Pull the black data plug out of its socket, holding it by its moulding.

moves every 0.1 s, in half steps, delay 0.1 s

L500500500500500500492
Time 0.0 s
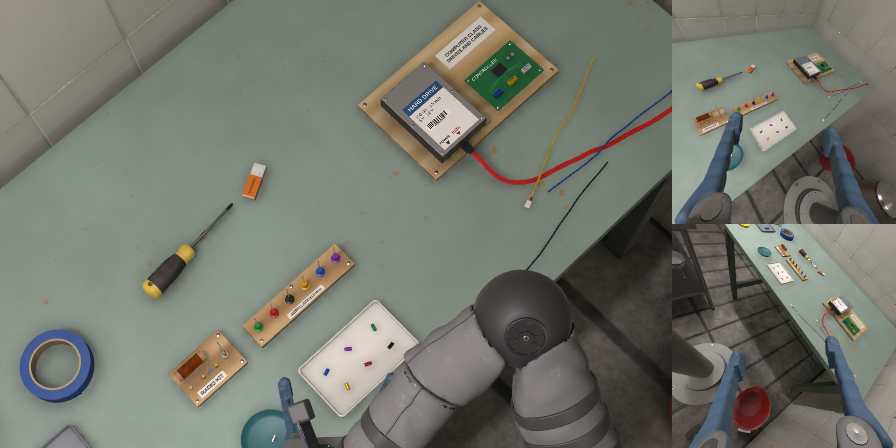C570 R640857352427567514478458588124e745871326 L485859327507564576599488500124e536776325

L498500508504498502500
L496500522506496505484
L490502551513490511500
L484506581519484516479
L479514610523478521500e553518533
L474520628526474524493e562530542
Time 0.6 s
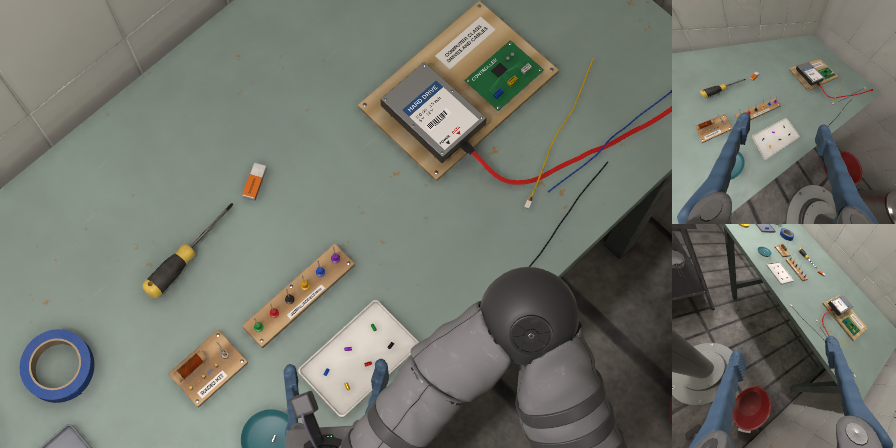C570 R640857352427567514478458588124e745871326 L484859333502560580600492504100e538776326

L473530636523470525500
L471538640522470524492
L469546639518468522500
L468550640513468520492e590584558
L469554639509468518500e600596559
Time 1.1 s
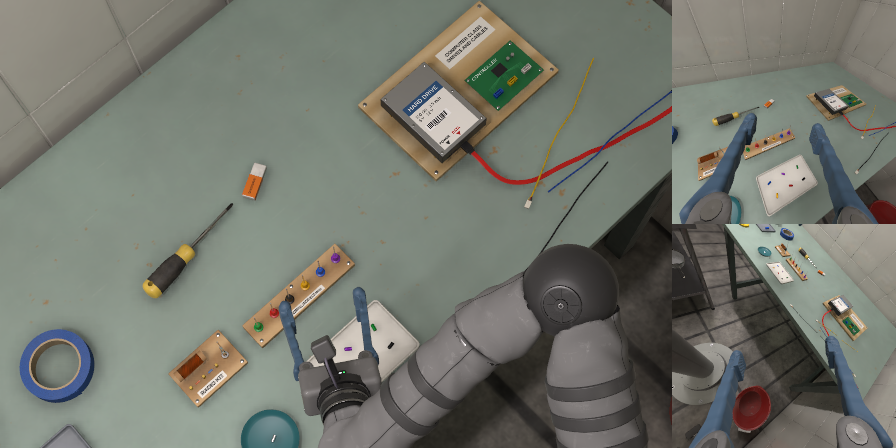C570 R640857352427567514478458588124e745871326 L479864358479546586598506521085e551784335

L471556640505468516492
L471556640502466514500
L473554640500466513492
L478550643498464513500
L481546645497464510492
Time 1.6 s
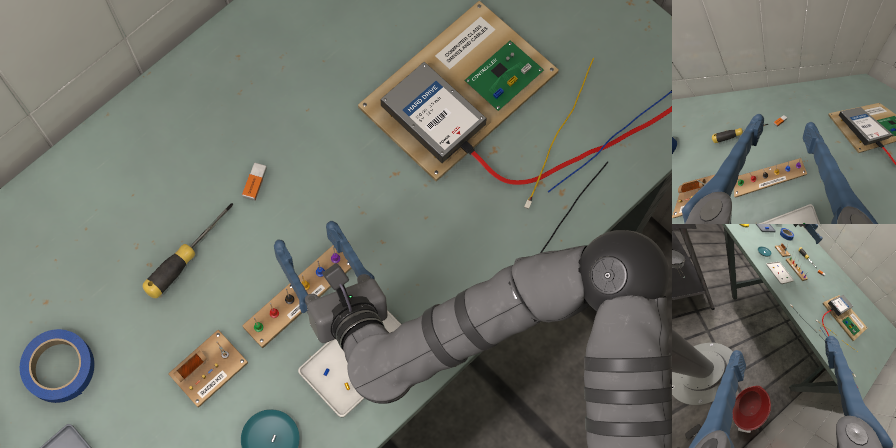C570 R640857352427567514478458588124e745871326 L472875385457540581590515540060e569803345

L486540645496462509500
L492538646496460509492
L504536645494460508500
L519536646493462505492
L540536639492464503500
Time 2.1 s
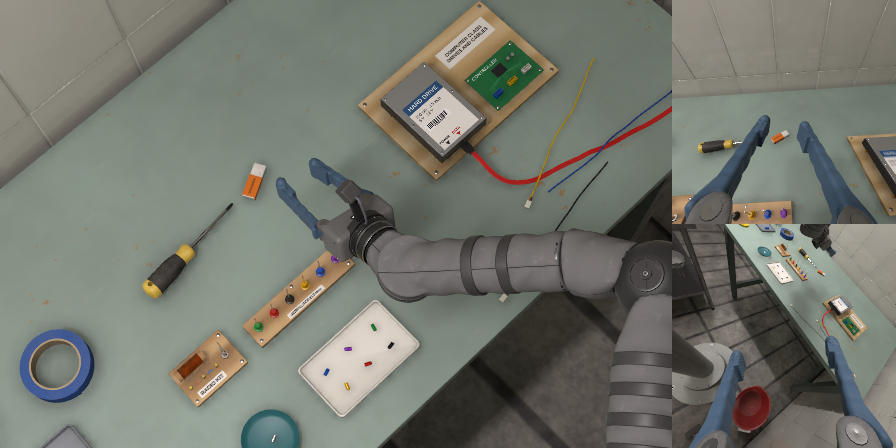C570 R640857352427567514478458588124e745871326 L469883412437539567577521560044e581820347

L561538629494468499500
L562530600496476498500
L546520561
L524510528498492499500e503526499
Le505518498
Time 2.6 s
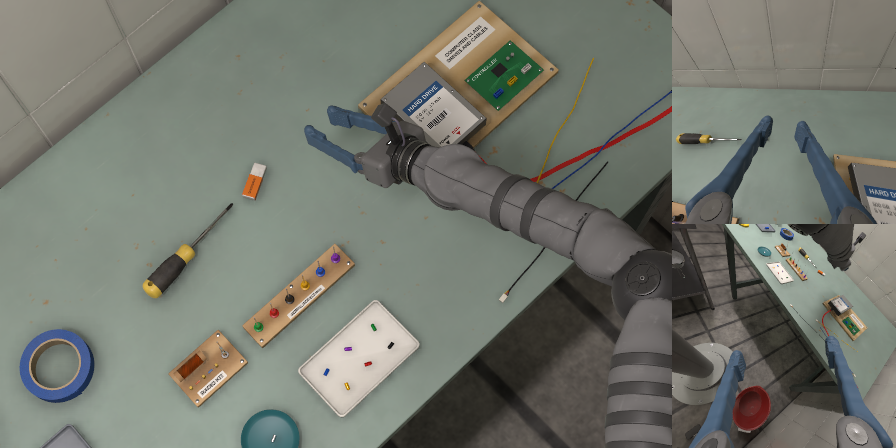C570 R640857352427567514478458588124e745871326 L478889435425542552564524573036e582830347

hold
L501500503e505514498
Le505516498
hold
Le508518497
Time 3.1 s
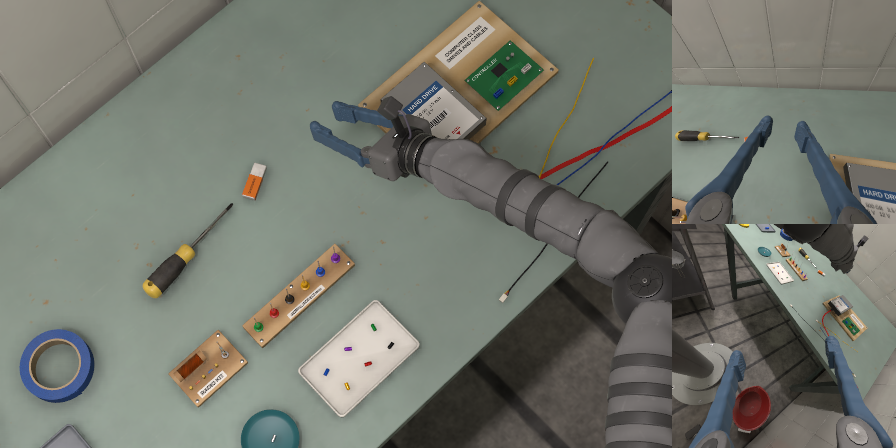C570 R640857352427567514478458588124e745871326 L479889436425542551563524574036e583833347

hold
Le508524497
Le509526496
Le511532496
Le512534495
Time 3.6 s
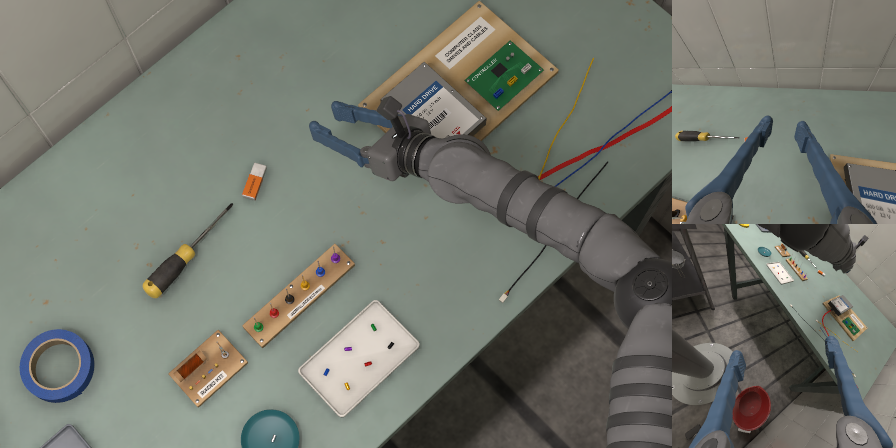C570 R640857352427567514478458588124e745871326 L478889436425542551563524574036e584836347

Le510540494
Le511548492
Le510556489
Le506564487
Le503570486
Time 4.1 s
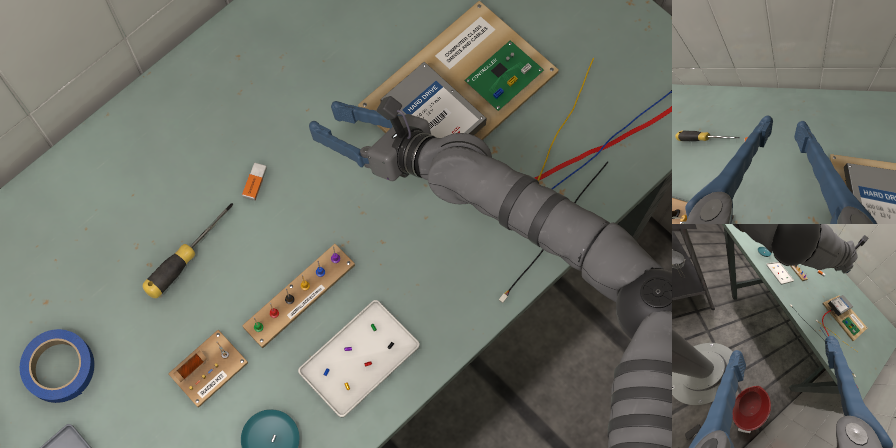C570 R640857352427567514478458588124e745871326 L478889436425542550563524574036e586844346

Le497576483
Le492578480
Le487580478
Le480580477
L500500500e472580475
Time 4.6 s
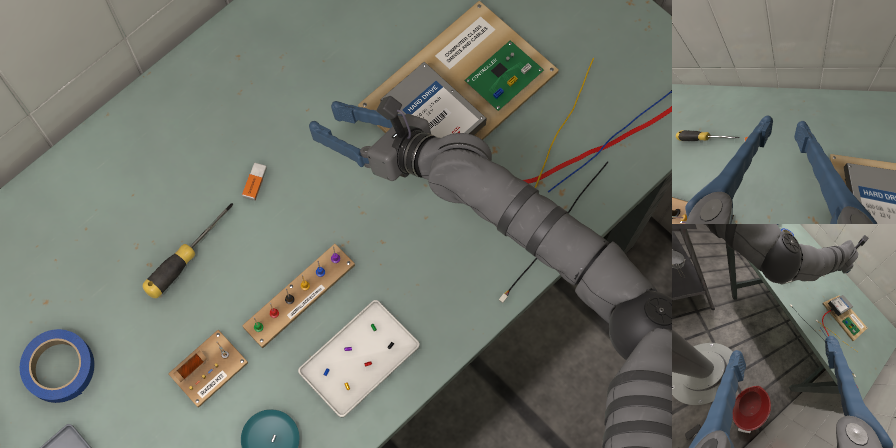C570 R640857352427567514478458588124e745871326 L479889436425542550563524574036e585858342

Le467580472
Le459578471
L514504507500502500492e456572471
L549516522500500496500e464560473
L590530536500498491500e484542479
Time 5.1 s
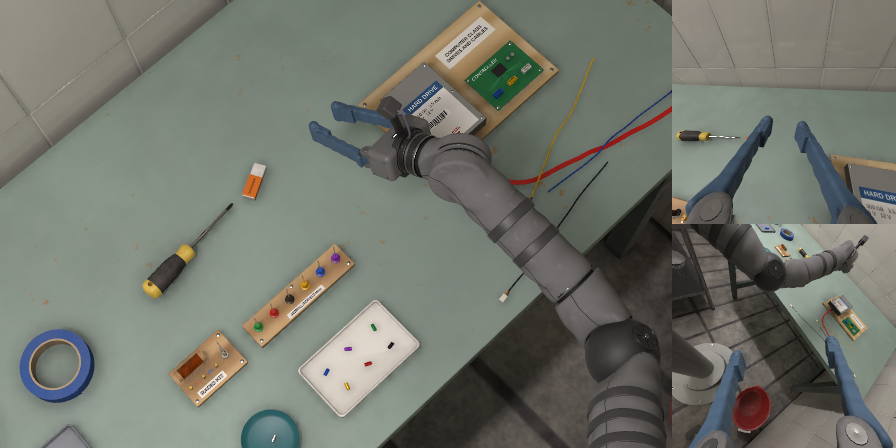C570 R640857352427567514478458588124e745871326 L479889436424542550563524574036e579872338

L623540536502498487500e502536479
L637544526502498483500e513538473
L644546511503502481500e520548465
L646546499503506481500e520558456
L647550488505508480500e517566448
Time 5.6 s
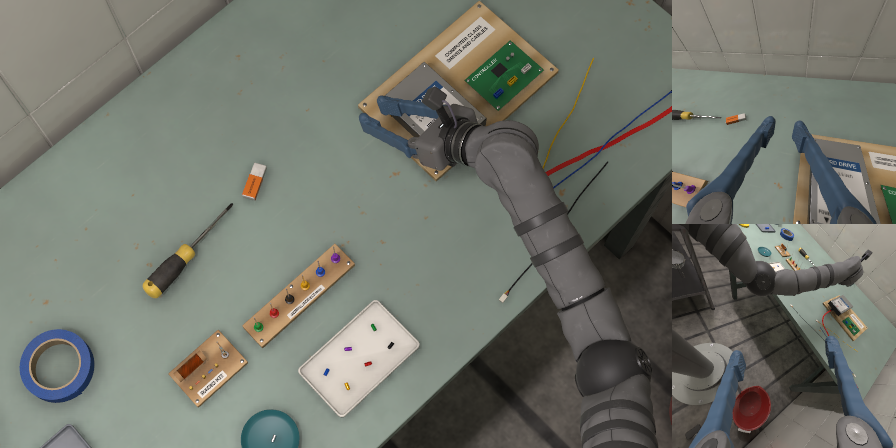C570 R640857352427567514478458588124e745871326 L499896441428547550564518575028e578881333

L646552481505510480500e509570442
L640554474505512480500e498572436
L632556468505512480500e487570436
L617558462504512482500e480566437
L597554461504510484500e487556440
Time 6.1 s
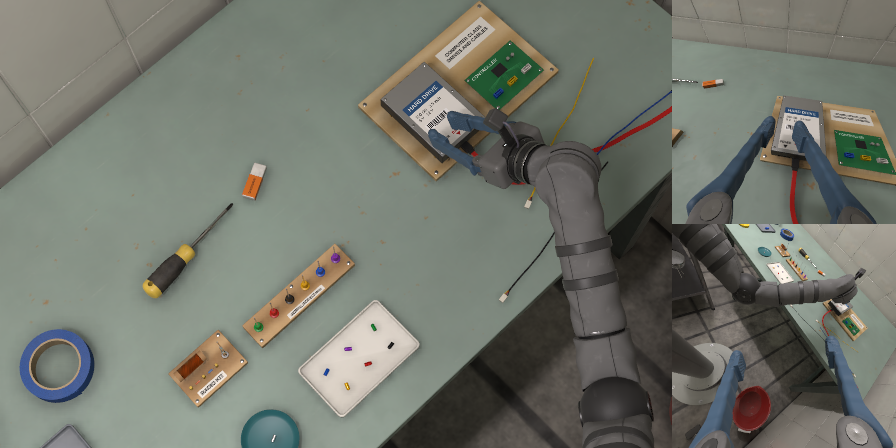C570 R640857352427567514478458588124e745871326 L527905437437554556570508571028e580894322

L571546466504508488500
L546534474502506492500
hold
hold
hold
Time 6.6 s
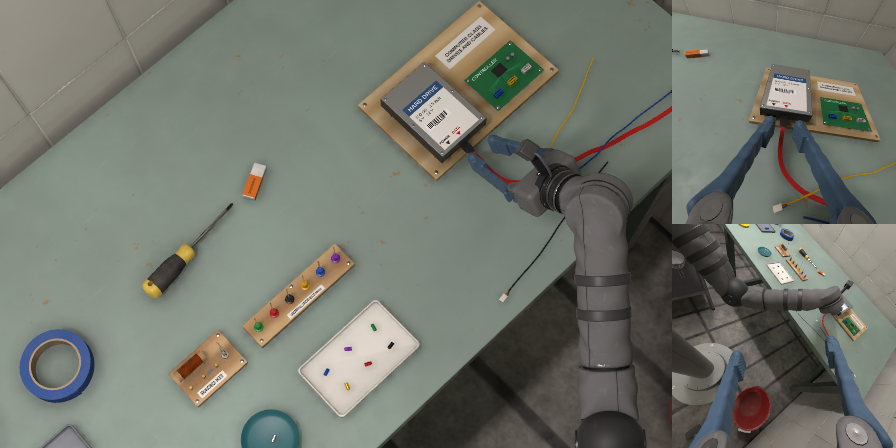C570 R640857352427567514478458588124e745871326 L541914431444557560573501568028e579902313

hold
L496506503
L492514507
L487524513
L482530518
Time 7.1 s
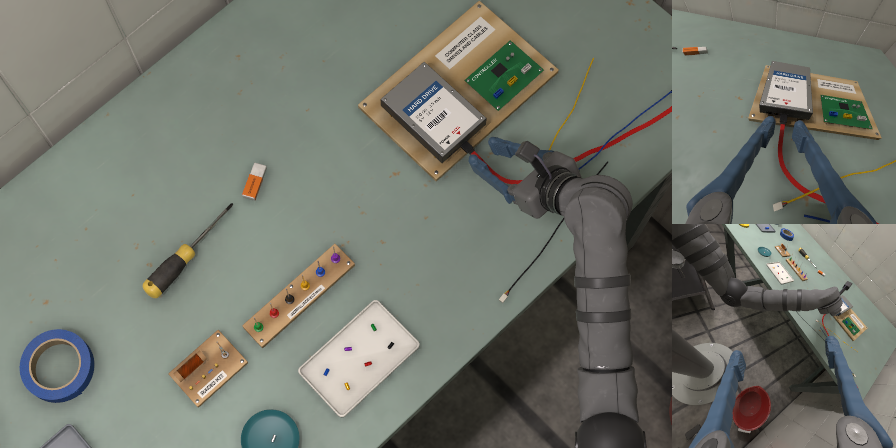C570 R640857352427567514478458588124e745871326 L541915432444558560574501568028e579902313

L479534521
L479534521
L482532518
L483526516
L487520512
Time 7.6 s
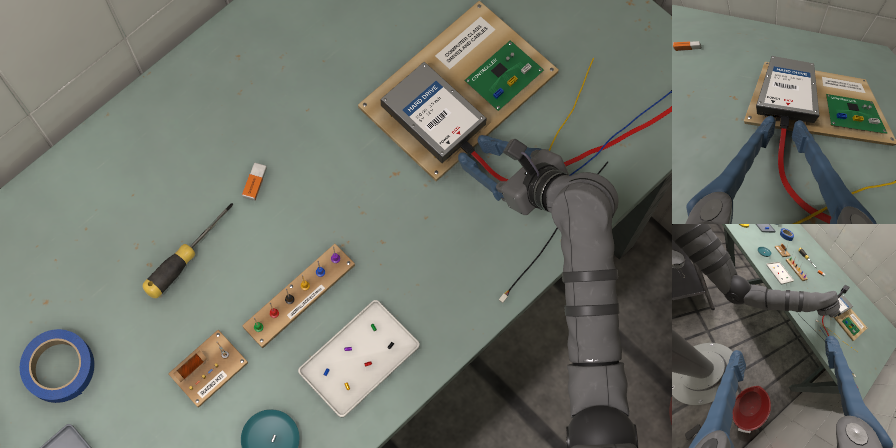C570 R640857352427567514478458588124e745871326 L537921435444558560573501568028e576901314

L490514511
hold
hold
hold
L500500500501500498472
hold
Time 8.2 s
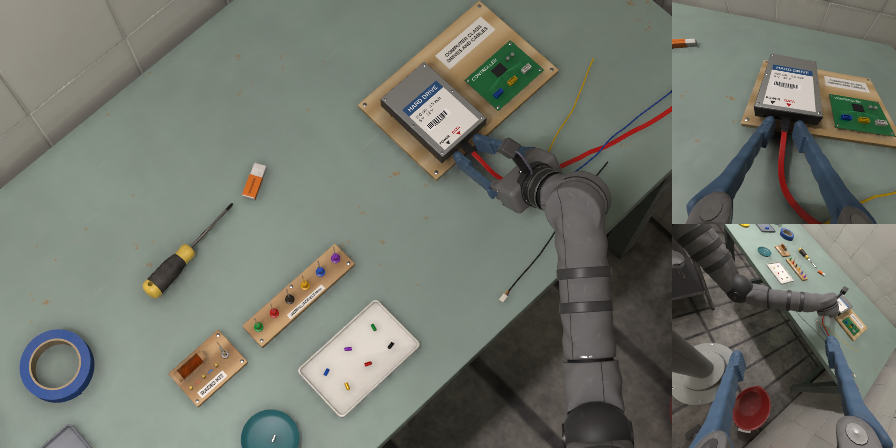C570 R640857352427567514478458588124e745871326 L535924437444557560574501568028e574900316

hold
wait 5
L502500496
L504500496
L507500490
L511500487
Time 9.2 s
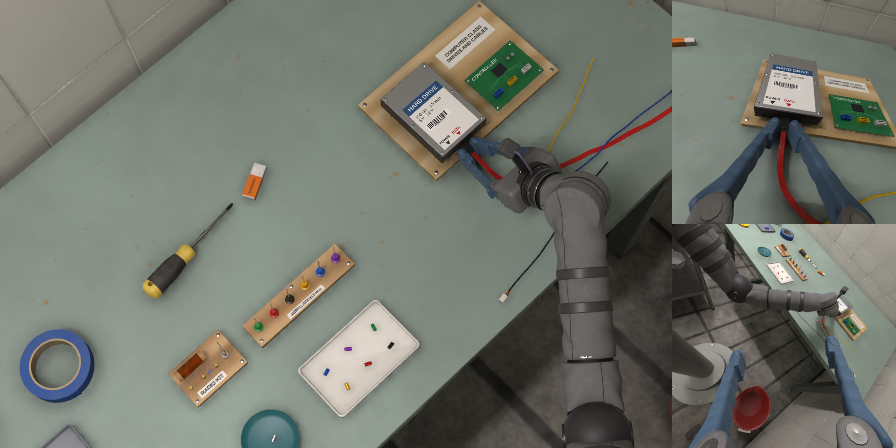C570 R639857352427567514478458588124e745871326 L535924437445558560574500568013e574901315

L516500481
L520500478
L517500479
L511500487
L506500492
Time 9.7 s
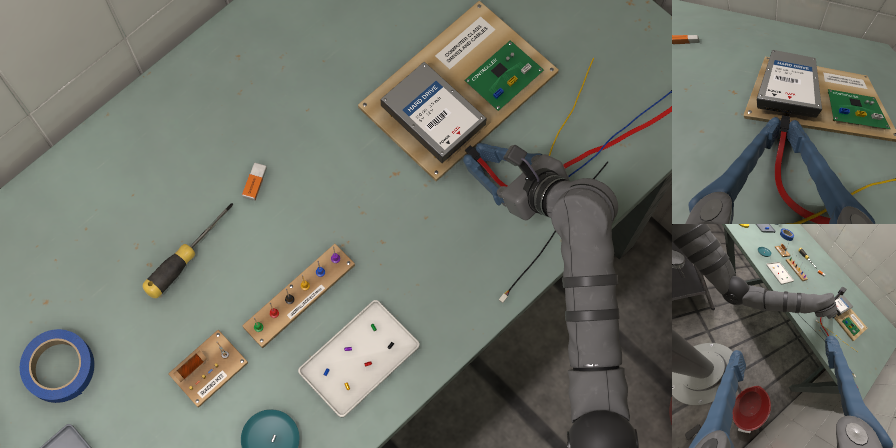C570 R639857352427567514478458588124e745871326 L538924434445558560574500568012e576902313

hold
hold
hold
hold
L504502497494500495500
L508502493487500489500
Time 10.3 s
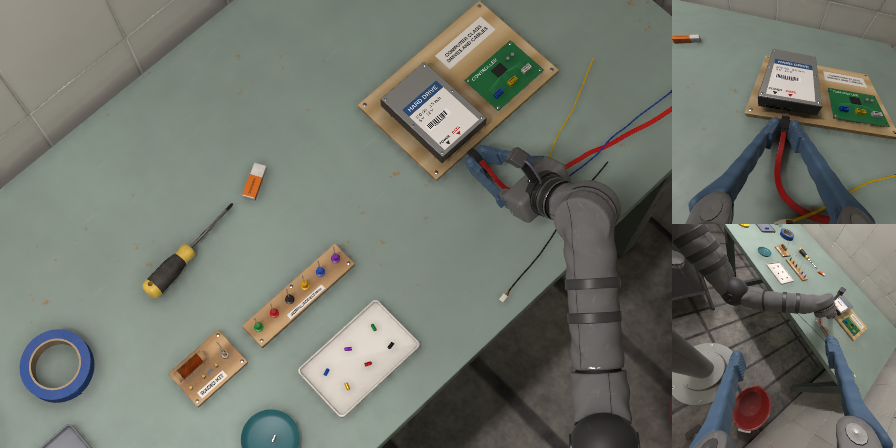C570 R640857352427567514478458588124e745871326 L539924433445558560574500568012e577903312

L510504489481500484500
L511506487477500479500
L511508487476500477500
L513510488474500476500
L513512488474500476500
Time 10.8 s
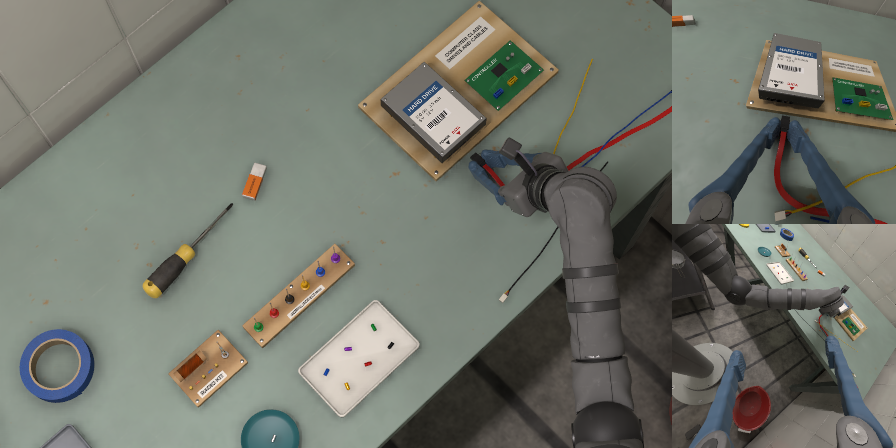C570 R640857352427567514478458588124e745871326 L540925431452570552574500568012e578900316

L512512490477500479500
L509512491480500481500
L505506494487500487500
hold
hold
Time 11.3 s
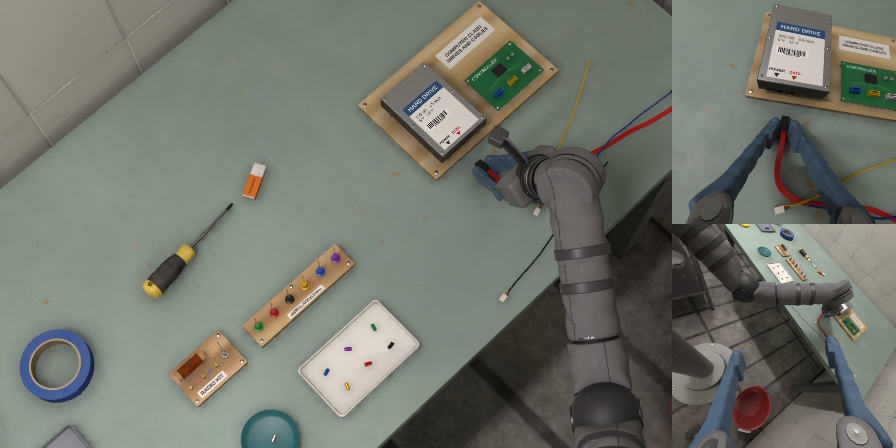C570 R640857352427567514478458588124e745871326 L542927429462582542574500568012e577895322

hold
hold
hold
hold
L500500500500500500518
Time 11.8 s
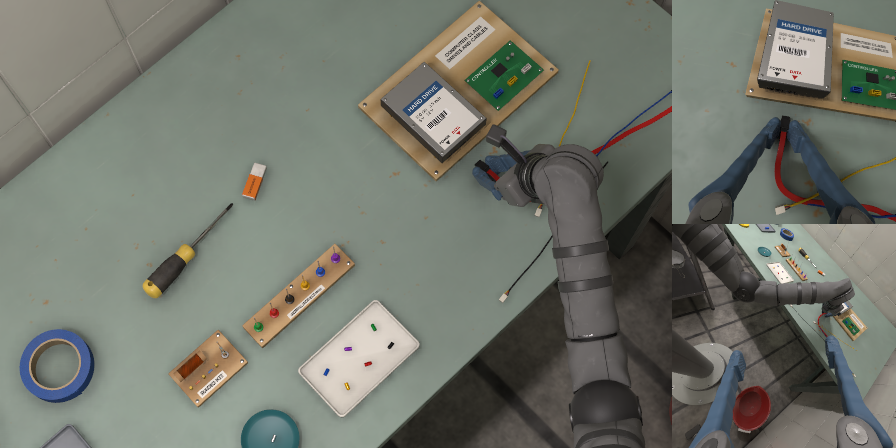C570 R640857352427567514478458588124e745871326 L542927429462583541574500568012e577894322

hold
hold
hold
hold
hold
